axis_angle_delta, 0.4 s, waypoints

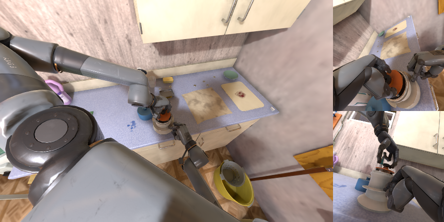R 392 166 60, 22 81 -54, 52 37 77, 0, tips 24 44 81, 24 50 125, 6 44 75, -13 40 67. L 404 226 157, -1 -1 -100, -97 24 1, 45, tips 17 -16 124, 26 -77 125, 6 -78 125, -13 -40 66. Base. Head 30 54. Camera 112 36 652, 51 29 -81, 50 -87 0

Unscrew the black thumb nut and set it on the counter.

right position: 0.0 -0.1 -0.7; rotation: -0.94 0.31 -0.10 0.7; thumb: 0.0 0.0 0.0; index: 0.0 -0.5 -0.2; middle: 0.0 -0.1 0.0; ring: 0.0 -0.1 0.0
left position: 0.7 0.3 0.0; gripper: 3.6; thumb: 0.0 -0.5 0.0; index: -0.1 0.5 0.0; middle: 0.0 0.5 0.0; ring: 0.0 0.0 0.0
base: 0.0 0.0 0.0
